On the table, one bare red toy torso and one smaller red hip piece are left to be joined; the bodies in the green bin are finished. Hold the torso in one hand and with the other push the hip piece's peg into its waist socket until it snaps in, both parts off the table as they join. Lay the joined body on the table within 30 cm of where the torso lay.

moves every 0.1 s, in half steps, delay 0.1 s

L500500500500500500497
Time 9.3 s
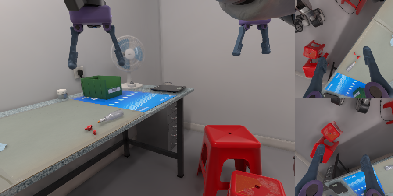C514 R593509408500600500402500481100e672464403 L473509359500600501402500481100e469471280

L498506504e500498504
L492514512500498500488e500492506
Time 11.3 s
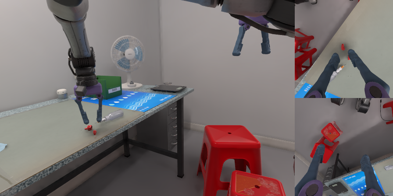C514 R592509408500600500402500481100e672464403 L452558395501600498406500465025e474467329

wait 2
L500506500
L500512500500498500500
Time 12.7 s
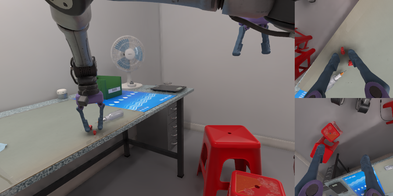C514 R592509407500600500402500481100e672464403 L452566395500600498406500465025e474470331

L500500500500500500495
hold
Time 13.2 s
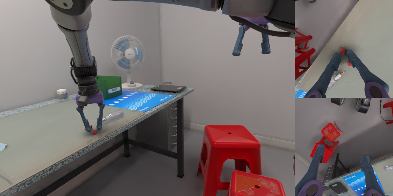C514 R592509407500600500402500481100e672464403 L452566395500600498406500465019e474470331

L500512500
L500514500500500498500
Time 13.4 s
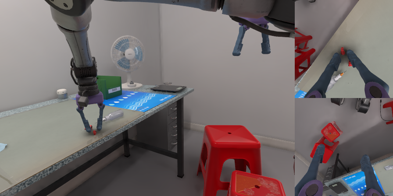C514 R593509407500600500402500481100e672464403 L452567395500600498407500465019e474470331

L500512500e506498510
hold
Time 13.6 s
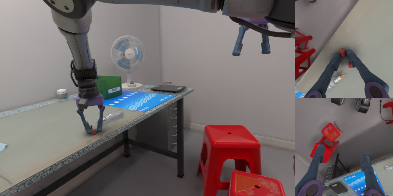C514 R592509407500600500402500481100e672464403 L452568395501600498407500464019e474471332

L500502502
hold
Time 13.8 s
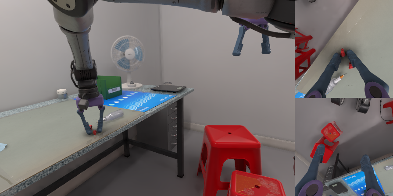C514 R593509407500600500402500481100e672464403 L452568395501600498407500465018e475470333

hold
L500502500500500500482
hold
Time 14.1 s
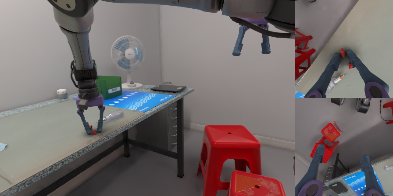C514 R593509407500600500402500481100e672464403 L452568395501600498407500464018e475470333

hold
hold
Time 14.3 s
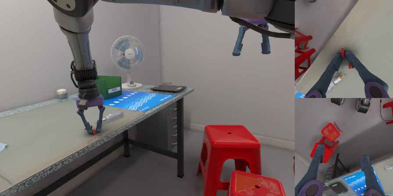C514 R592509407500600500402500481100e672464403 L452569395501600498407500464010e475470333

hold
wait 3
R496502498498506500500 L500494500
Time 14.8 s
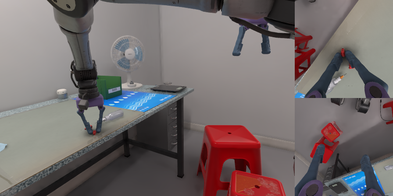C514 R592509407500600500402500481100e672464403 L452569395501600498407500465010e475470333

R492502494494512502495 L500488500
R484504488488520502500 L500480500
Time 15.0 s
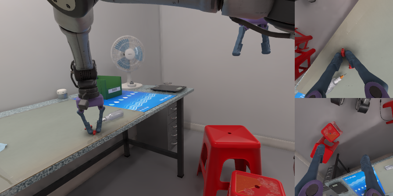C514 R592509407500600500401500483100e672464403 L452568395501600498407500465010e475470333

R478506484482530504490 L500472500
R470506480478542504500 L500460500
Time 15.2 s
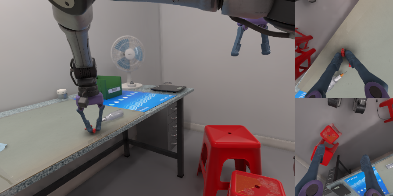C514 R590510406498600493400498493091e670466403 L452565395501600498407500464010e475468332

R464508477474550506494 L504452500500498498500
R460510473470554506500 L514448498502492496500
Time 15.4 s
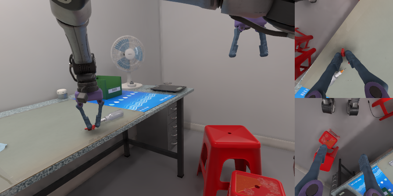C514 R586510403494599485401496511086e668468403 L452560395501600499407501464010e474466330

R458510475468556506493 L526450494502486492500
R456508475470556506500 L542460491502478486500
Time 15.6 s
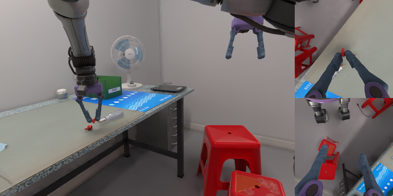C514 R583511401489597478404496527084e667470403 L453556395502600499408502462010e474464328

R456508475470558506494 L556472487502470482500
R456508473468558508500 L562480485504464480500
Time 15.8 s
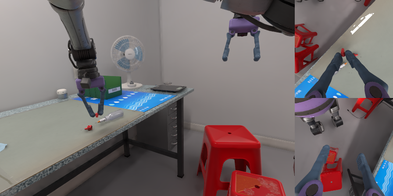C514 R577512398479593468415499552073e666474404 L459551394509600501413508452010e473461322

R456508475468558508494e516520504 L564480487504464478500
R456508477470558506500 L564482485504464478500e491494456
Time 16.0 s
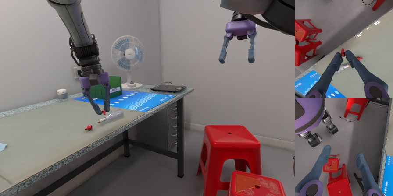C514 R572513395469587463428504570067e668477405 L466549392516599505421515440010e472461317

R456508477470558506494 L564482485504464478500e491496454
R458508475468558508500 L566482487504464478500e491502450
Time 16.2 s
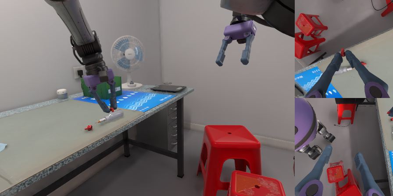C514 R568514393461584462441509580065e668477405 L471547391521597508429521433010e471460315

R458508477468558508494 L564482487504464478500e491510446
R456508479468558508500 L564480485506464478500e491516444
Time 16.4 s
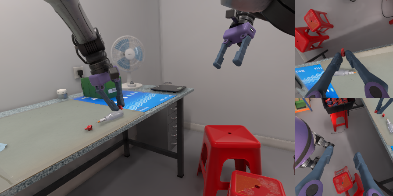C514 R562515390447576462465521591055e671480405 L480544389529595514444529422010e470461306

R456510479470558506494 L562482485506464480500
R456508479470558506500 L562482487504464480500
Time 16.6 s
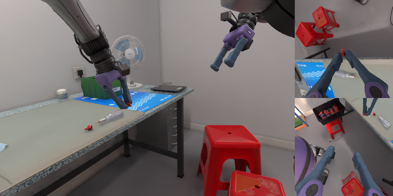C514 R557516387437570466484531594049e671480405 L487542387534592521458535416010e469463300

R458508479470556508494 L562482487504464478500
R464506483474550506500 L556484487504468480500
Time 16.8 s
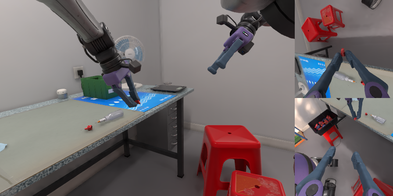C514 R553517386431566471499539592047e671479405 L493541386537589525469537413010e469464297

R468506484476544504500 L548486489504474484500e506490470
R470506486478540504494e464412477 L540488491502476486500
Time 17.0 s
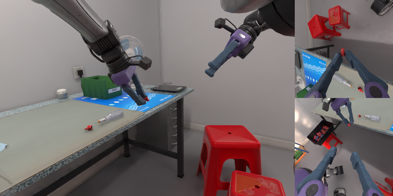C514 R548517383423561480519551584041e668471404 L500538384541585533487541410010e469464290

R476506488482536504500e464426477 L534488494502480488500
R480504488484532504500e476486492 L530490494502482490500
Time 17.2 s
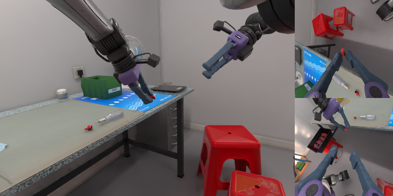C514 R545518382420558487529557576035e664462401 L505537383542583537497542409010e470462289

R480506488482530504500e486550510 L528492494502484490500
R474506492482534504495e484588516 L530492494502484490500
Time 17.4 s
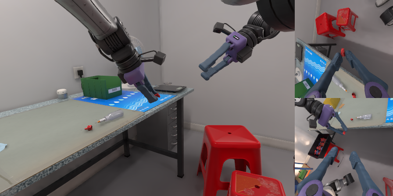C514 R543519380418557491535561571035e663463401 L507536383542582540502543410010e470460288

R466510490480536504500 L534490494504480488500
R458514493482532504494 L534488494504482490500
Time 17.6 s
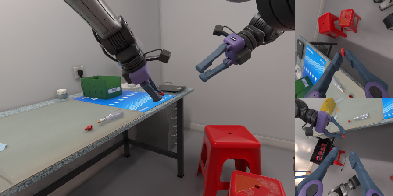C514 R540520379417555498542566562030e661472403 L510535382542580543510543410010e471458287

R452524499490522502500 L532486496502488494500
R454528501496510502500e456532489 L526486498500494496500
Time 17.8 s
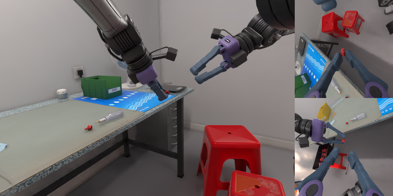C514 R534522378416554505549572550024e654483402 L515534381542577548519544412010e473453286

R464522501e468518490 L518490498
R478514502 L510494498
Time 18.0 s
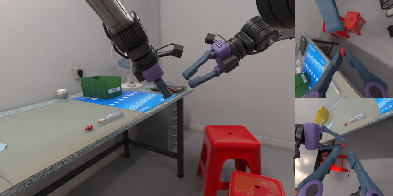C514 R530524379416554507550572548024e652484402 L517533381542577549521544413010e474452286

L504498500
R500500500500500500497
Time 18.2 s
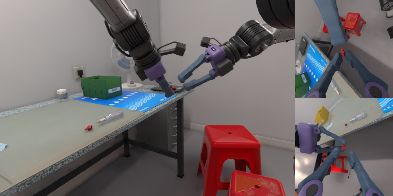C514 R527526379416554507550572548024e649486401 L518532381542576549521544413010e474451286

R500500500500500500497
R500500500500500500497
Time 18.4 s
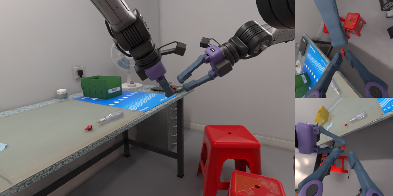C514 R527526379416554507550573548024e649486401 L518532381542576549521544413010e474452287

hold
hold
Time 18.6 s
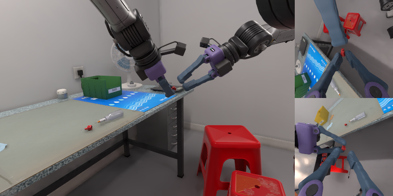C514 R527526379416554507550573548021e649486401 L518532381542576549521544413010e474452287

hold
hold
R494504502502502502500
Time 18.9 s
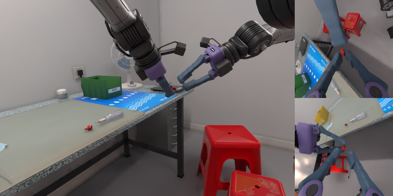C514 R527526379416554507550573548021e649486401 L518532381542576549521544413010e474452287

R486506502502502502497
R478510502502502502500
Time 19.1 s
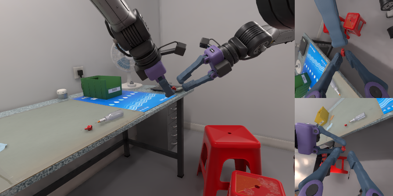C514 R527527379415553508550573548021e649487401 L518532381542576549521544413010e474452287

R474510502504504504500
R478510502
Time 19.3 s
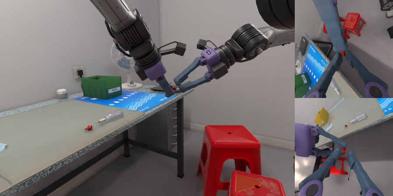C514 R523528379415552510549572548018e646490400 L518532381542576549521544413010e474452287

R486508502
R492504502
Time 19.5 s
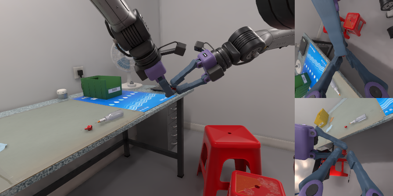C514 R521529380415551510549572548018e644491399 L518532381542577548521544413010e474452287

R498502500
hold
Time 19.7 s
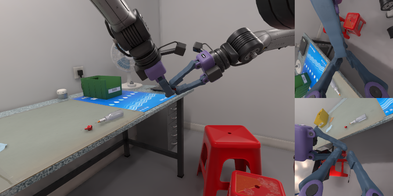C514 R521529380415551510549572548018e644491399 L518532381542576548521544413010e474452287

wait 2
R500500500500500500482
hold
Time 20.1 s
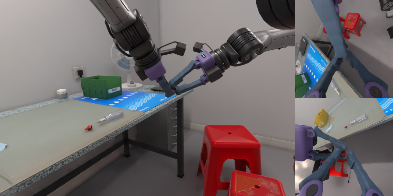C514 R521529380415551510549573548018e644491399 L518532381542576549521544413010e474452287

hold
hold
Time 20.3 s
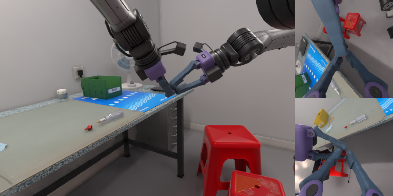C514 R521529380415551510549572548012e644491399 L518532381542576549521544413010e474452286

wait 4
L500500500500500500514
hold
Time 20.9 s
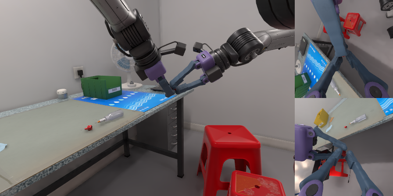C514 R521529380415551510549572548012e644491399 L518532381542576548521544413010e474452286

hold
hold
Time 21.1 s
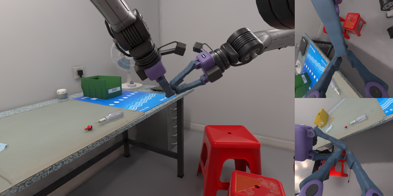C514 R521529380415551510549573548012e644491399 L518532381542576548521544413024e474452286

L494502500
L484506500
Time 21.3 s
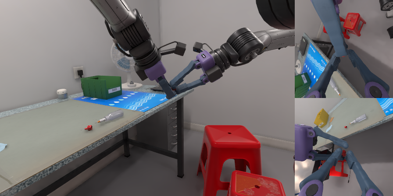C514 R521529380415551510549573548012e644491399 L518532381542576549521544413024e474452286

L468512500500504502500
L450516501502510504500
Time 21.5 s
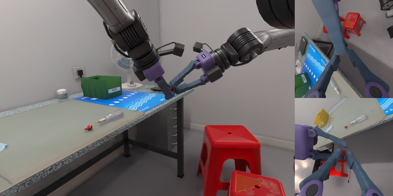C514 R521529380415551510549573548012e644491399 L517532381542576548521544413024e474453286

L446518503506522506503
L450516509508538512500
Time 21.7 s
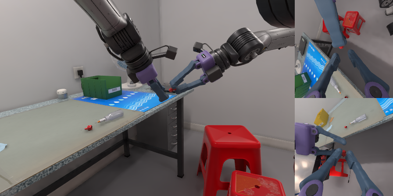C514 R521529380415551510549573548012e644491399 L511534381543577547517544412024e472457284

L452514513510550518500
L452514513512558520500
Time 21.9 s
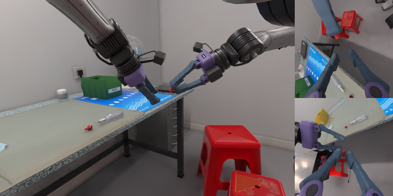C514 R521529380415551510549572548012e644491399 L506536382546577544503548412027e470465284

L450514513512560520500
L448514513512560520500
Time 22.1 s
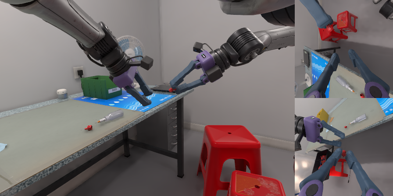C514 R521529380415551510549572548012e644491399 L499538384550579535475552419027e467481287

L446516513512560520500
L446516513512560522500
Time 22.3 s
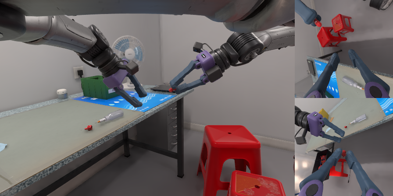C514 R521529380415551510549572548012e644491399 L493539385552581527453554430027e467497291

L448516515512560522500
L448514515512560522500
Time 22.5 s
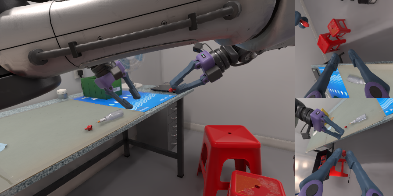C514 R521529380415551510549572548012e644491399 L489541386551583521439553441027e468503295

L448514515512562522500
L446514515512562522500
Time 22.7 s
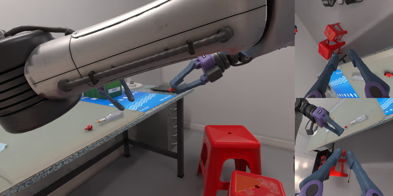C514 R521529380415551510549572548012e644491399 L483542388549586514424550459027e469509302

L446514515512560522500
L444514515514560522500
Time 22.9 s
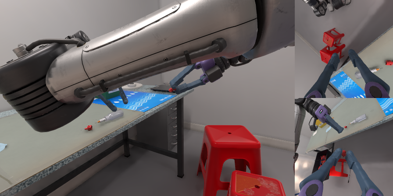C514 R521529380415551510549572548012e644491399 L477544389545589507413546481027e470511309

L444516517514560522500
L442516517514560522500
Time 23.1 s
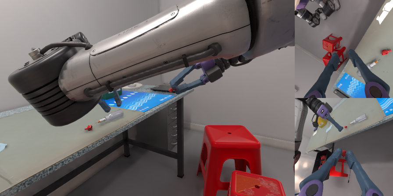C514 R521529380415551510549572548012e644491399 L471545391540592502408540504027e471511315

L442514515514560522500
L442512515514560522500
